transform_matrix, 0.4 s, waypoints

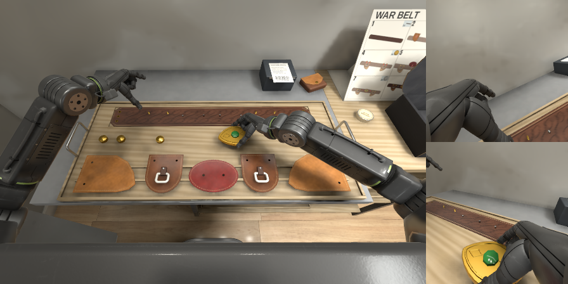R 472 -78 46, -9 61 -79, 99 14 -1, 50, tips 13 -6 104, 12 77 107, 5 37 53, -8 34 48, -18 33 44. L 551 216 154, 26 -45 -85, -95 2 -30, 61, tips 13 11 103, 13 -89 104, 5 -37 62, -8 -34 55, -18 -33 50. Base. Head 0 58. Camera 122 -1 553, 53 0 -85, 0 -100 0
right matrix: -0.107 0.990 -0.090 0.472 0.781 0.140 0.609 -0.078 0.615 -0.005 -0.788 0.046; gripper: 0.050; thumb: 0.013 -0.006 0.104; index: 0.012 0.077 0.107; middle: 0.005 0.037 0.053; ring: -0.008 0.034 0.048; little: -0.018 0.033 0.044
left matrix: -0.156 -0.953 0.260 0.551 -0.893 0.023 -0.450 0.216 0.422 -0.303 -0.854 0.154; gripper: 0.061; thumb: 0.013 0.011 0.103; index: 0.013 -0.089 0.104; middle: 0.005 -0.037 0.062; ring: -0.008 -0.034 0.055; little: -0.018 -0.033 0.050
base: 0.000 0.000 0.000
head: -0.002 1.011

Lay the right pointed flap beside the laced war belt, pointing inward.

right matrix: -0.012 1.000 -0.009 0.472 0.789 0.015 0.614 0.028 0.614 0.000 -0.789 0.046; gripper: 0.035; thumb: 0.014 0.030 0.104; index: 0.013 0.053 0.107; middle: 0.005 0.038 0.052; ring: -0.009 0.035 0.047; little: -0.018 0.034 0.043
left matrix: -0.156 -0.953 0.260 0.551 -0.892 0.023 -0.451 0.217 0.424 -0.302 -0.854 0.154; thumb: 0.013 0.010 0.103; index: 0.014 -0.089 0.104; ring: -0.008 -0.034 0.056
